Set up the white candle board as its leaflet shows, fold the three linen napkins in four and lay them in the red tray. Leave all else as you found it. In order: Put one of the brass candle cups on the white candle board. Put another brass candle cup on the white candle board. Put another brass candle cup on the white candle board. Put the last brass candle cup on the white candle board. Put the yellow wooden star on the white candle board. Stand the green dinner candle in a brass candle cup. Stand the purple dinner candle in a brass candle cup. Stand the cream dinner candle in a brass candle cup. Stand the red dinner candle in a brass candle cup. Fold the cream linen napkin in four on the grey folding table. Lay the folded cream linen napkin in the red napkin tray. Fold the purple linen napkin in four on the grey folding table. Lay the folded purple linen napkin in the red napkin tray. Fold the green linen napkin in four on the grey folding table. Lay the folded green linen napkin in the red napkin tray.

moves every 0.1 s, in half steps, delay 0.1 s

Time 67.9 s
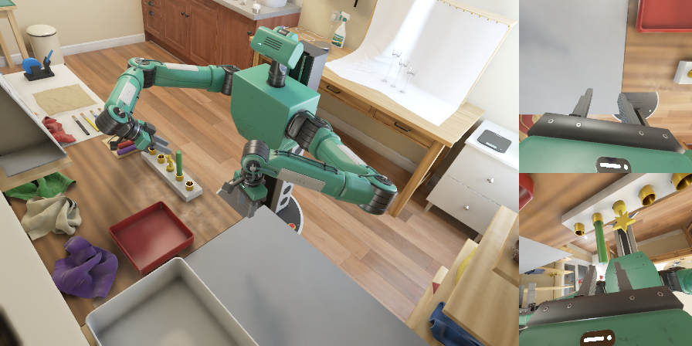C542 R442685473567567531457501590033e404654550 L516691416500600500444500583048e607654412

R428506557484492527500
R428508557484492529500e479482565
R428508557484490529496e483480565
R432510557484490527500e485484567
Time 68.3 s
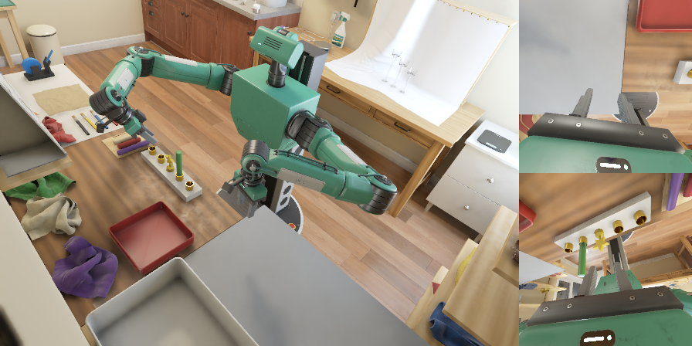C542 R426686485550582526452502588033e399649564 L516691416500600500444500583048e607654412

R435512559484492527500
R443514560484492529500
R454518559484490527500
R466520548484492527500
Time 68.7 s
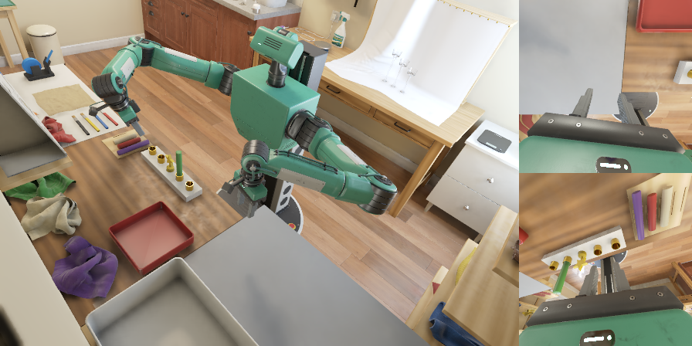C542 R412689497530594518445501584029e396647581 L516691416500600500444500583048e607654412

R477518538482494527497
R486516533480494525497
R488516533478494524500e499504564
R489518533478496524500
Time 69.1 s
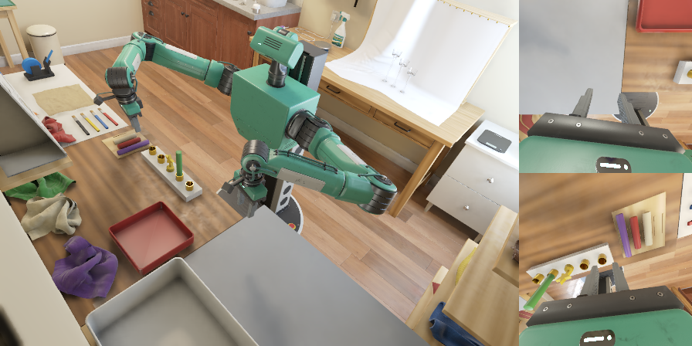C542 R406693506510599506441501580026e394648596 L516691416500600500444500583048e607654412

R494520532480496525500
R498520532480494525500
R500520532478494524500
R502520532478494524500
